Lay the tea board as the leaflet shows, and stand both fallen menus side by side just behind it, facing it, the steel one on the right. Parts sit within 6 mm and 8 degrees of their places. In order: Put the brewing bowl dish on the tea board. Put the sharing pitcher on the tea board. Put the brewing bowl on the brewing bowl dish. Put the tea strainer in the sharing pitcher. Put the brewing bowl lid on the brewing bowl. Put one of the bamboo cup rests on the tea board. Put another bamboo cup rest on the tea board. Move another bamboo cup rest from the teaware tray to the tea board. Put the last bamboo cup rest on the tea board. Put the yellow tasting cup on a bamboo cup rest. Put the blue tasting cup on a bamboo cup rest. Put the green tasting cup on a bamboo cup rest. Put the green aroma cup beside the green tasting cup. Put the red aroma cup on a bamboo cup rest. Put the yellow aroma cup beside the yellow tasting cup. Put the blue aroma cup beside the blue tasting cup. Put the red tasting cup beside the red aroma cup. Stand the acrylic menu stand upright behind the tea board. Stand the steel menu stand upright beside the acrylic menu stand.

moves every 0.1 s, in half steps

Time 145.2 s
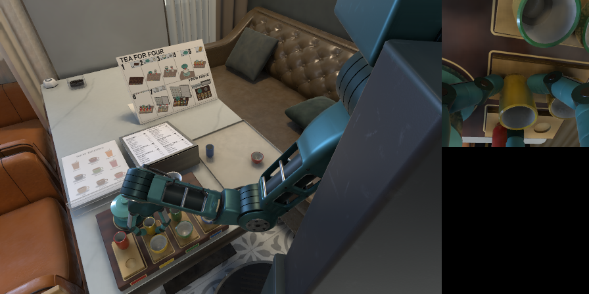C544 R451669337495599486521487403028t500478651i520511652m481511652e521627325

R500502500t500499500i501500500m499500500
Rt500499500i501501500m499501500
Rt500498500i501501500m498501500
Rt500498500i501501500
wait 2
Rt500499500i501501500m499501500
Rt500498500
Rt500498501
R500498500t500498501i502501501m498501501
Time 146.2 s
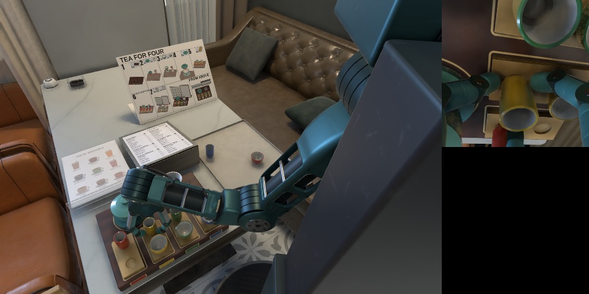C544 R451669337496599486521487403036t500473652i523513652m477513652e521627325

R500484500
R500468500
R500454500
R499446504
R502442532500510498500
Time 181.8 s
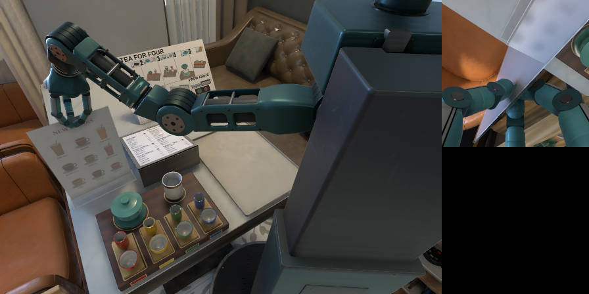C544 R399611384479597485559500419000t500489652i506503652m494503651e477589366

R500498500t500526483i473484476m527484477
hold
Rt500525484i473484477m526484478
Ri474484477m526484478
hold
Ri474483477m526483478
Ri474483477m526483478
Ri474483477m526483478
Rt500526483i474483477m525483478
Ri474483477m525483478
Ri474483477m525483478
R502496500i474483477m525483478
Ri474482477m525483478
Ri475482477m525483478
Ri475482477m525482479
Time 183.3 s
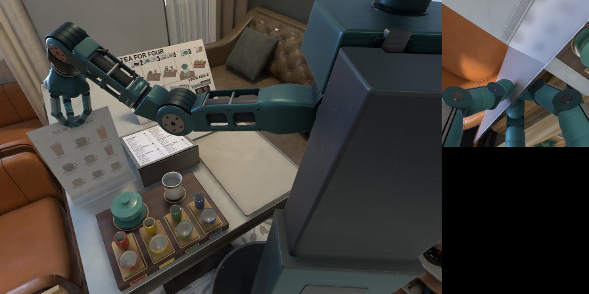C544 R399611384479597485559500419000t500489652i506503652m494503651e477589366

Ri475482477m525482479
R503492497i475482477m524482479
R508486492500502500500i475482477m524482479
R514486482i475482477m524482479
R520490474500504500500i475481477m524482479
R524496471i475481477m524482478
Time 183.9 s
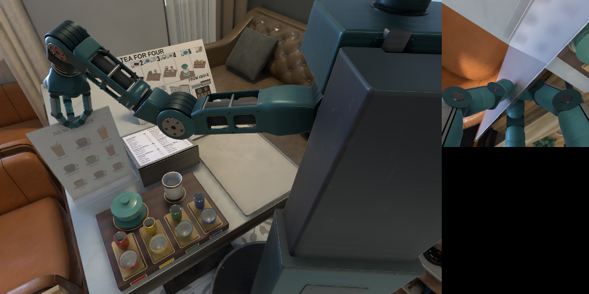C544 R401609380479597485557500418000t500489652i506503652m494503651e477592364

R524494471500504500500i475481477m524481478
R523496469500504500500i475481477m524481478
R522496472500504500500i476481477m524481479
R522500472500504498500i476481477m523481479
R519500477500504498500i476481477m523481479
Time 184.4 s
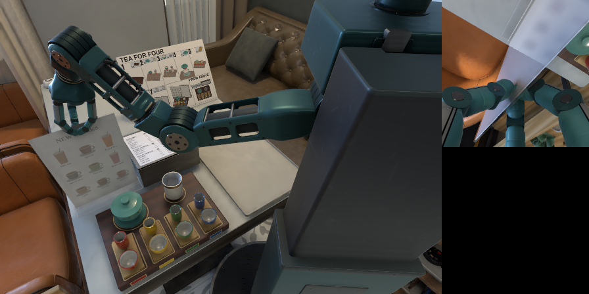C544 R407609373478597486554500416000t500489652i506503652m494503651e478598359

R513506484t500527482i476481477m523481479
R506510492i476481477m523481479
R503510497t500514492i487489490m512490491
Rt500499500i499500500m501500500
Ri501500500m499500500
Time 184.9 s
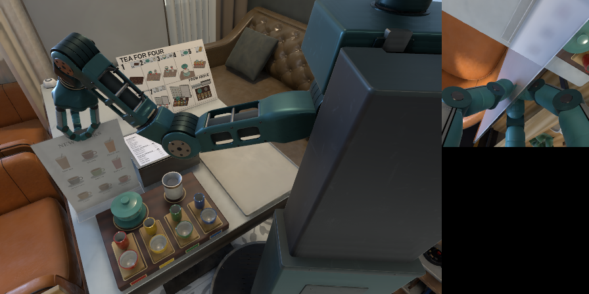C544 R409611370478597486553500415001t500488653i506504652m494504652e479600358

Rt500499500i501501500m499501500
Rt500499499i502501499m498501499
Rt500498499i502501499
Rt500492499i510506500m490506500
Rt500489500i513507501m487508501
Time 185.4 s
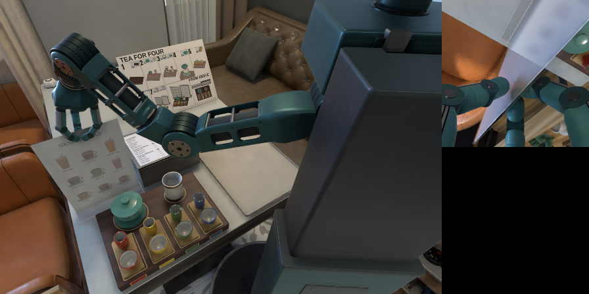C544 R409611370478597486553500415014t500482652i512507652m488507651e479601358

Rt500493500i509505501m489506501
Rt500499501m495503501
Rt500502500m500500501
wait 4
R500500500
hold
hold
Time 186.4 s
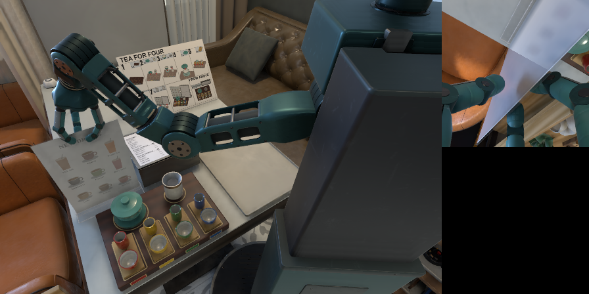C544 R409611370478597486553500415026t500479652i519511652m482511653e479601358

R505476505
R511452512502500501500
R520438530505500503500
R525444549505502505500
R529472575505504505500
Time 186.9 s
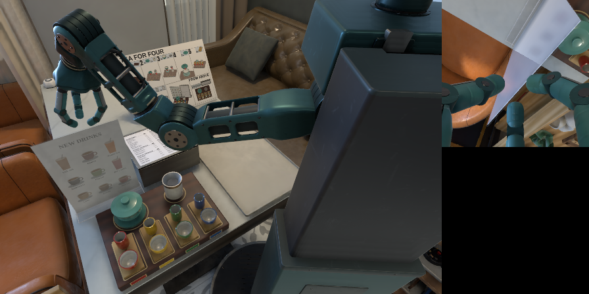C544 R413600377476596489553503415026t500479652i519511652m482511653e477596361

R531508591503506503500
R529540592493512498500
R527560584480520493500
R530570577471526491500
R535574572468528489500
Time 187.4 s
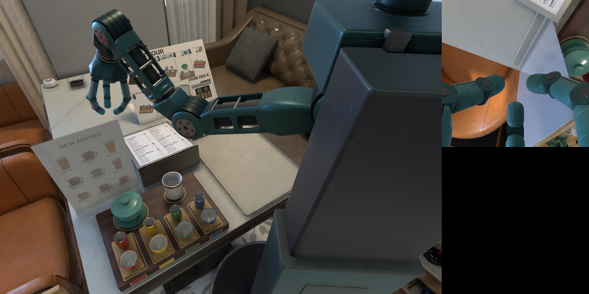C544 R421610400477595481540492409026t500479652i519511652m482511653e484601377

R540574570467528490500
R544572569465530492500
R550570568465534492500
R555568564465536492500
R558566560463536493500
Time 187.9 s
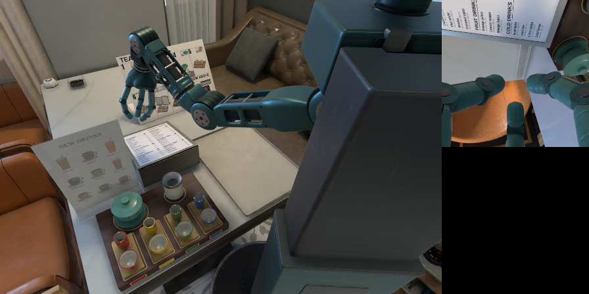C544 R433630417475587457510459410026t500479652i519511652m482511653e495607393

R559562555463538493500
R563558552464538495500
R564554548464538497500
R565552544464538497500
R564548542464538495500
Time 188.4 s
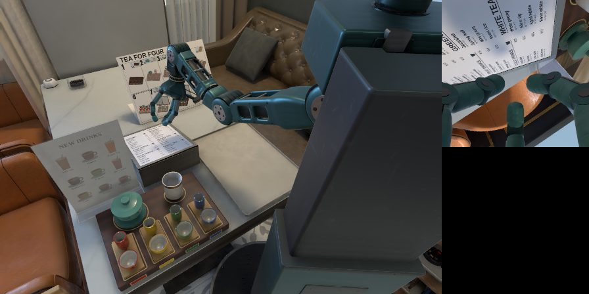C544 R450645431460570441478430432026t500479652i519511652m482511653e510612405

R565546537466538494500
R564544533466540496500
R566540531465540499500
R565538529465540499500
R563536528467538498500
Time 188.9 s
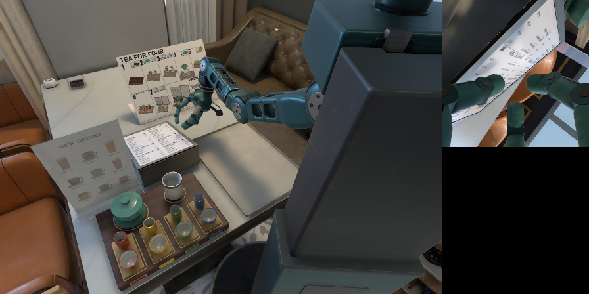C544 R467656440439550439457414472026t500479652i519511652m482511653e525617412

R559534522468536498500
R545532515473530499500
R526534506480524501500
R503534495488514501500
R486532487
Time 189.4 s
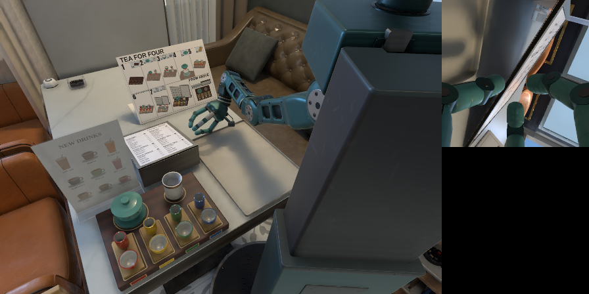C544 R476665443424537447454411503026t500479652i519511652m482511653e534621413

R485520489
hold
hold
hold
R483500490
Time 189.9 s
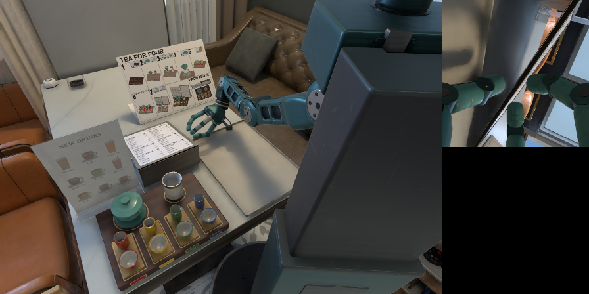C544 R474668442424537447454411503026t500479652i519511652m482511653e533621412

R466500478
R455500470
R453500470
R451500471497502505500
R453502470492504510500
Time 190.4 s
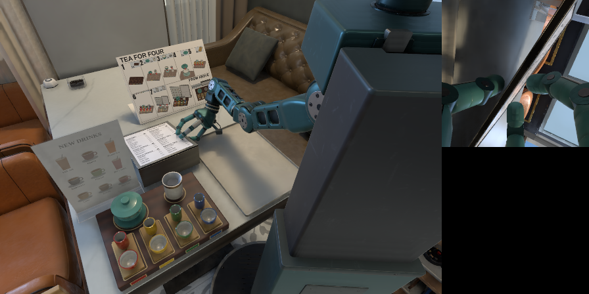C544 R463668435424536447455411504026t500479652i519511652m482511653e528624408

R460504473490506519500
R465504476487508524500
R470502479487508524500
R473502482489508521500
R476502485492506517500
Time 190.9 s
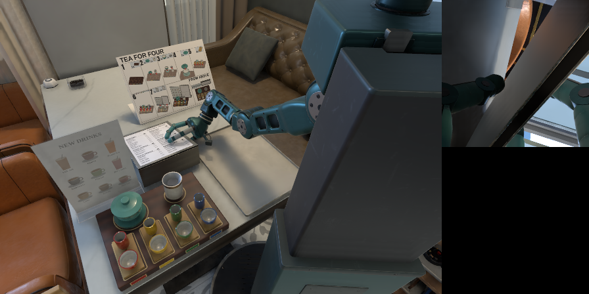C544 R453668428415515449474405516026t500479652i519511652m482511653e528627404

R478504487493504512500t500502500i498499500m503498499
R487504491t500504500i496498500m505497499
Rt500504500m505497500
R500502500t500504500i496498500m504498500
Rt500504500i496498500m504498500
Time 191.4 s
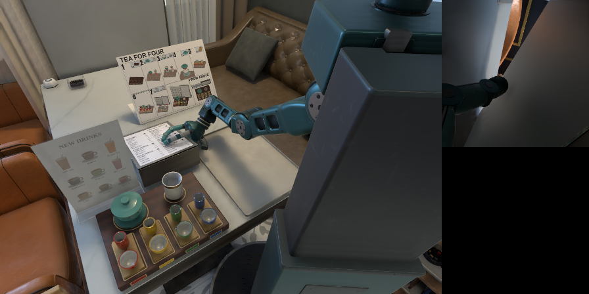C544 R450669426414509450479404520017t500483652i515509652m486508653e527627404

R500500500t500504500i496498500m502499500
Rt500504500i495497500m500500499
Rt500504500i495497500m499500500
Rt500499500i495497500
Rt500499500i494496499
Ri493496499
Rt500502499i496497497m502499499
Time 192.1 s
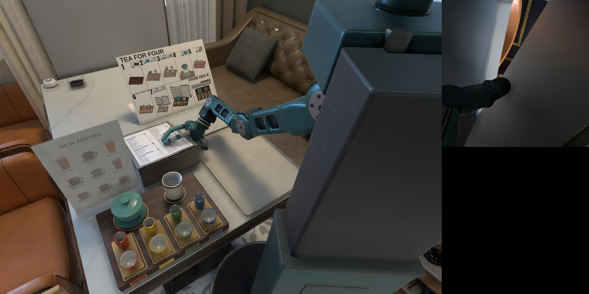C544 R450669426414509450479404520012t500485653i510506655m486508653e527627404

Rt500511495i485491490m513492493
Rt500520489i474485480m524486484
Rt500525484i468481472m528484477
R500502500500500500500t500526484i471483475m523486481
Ri473484476m521487483
Rt500526484i473484477
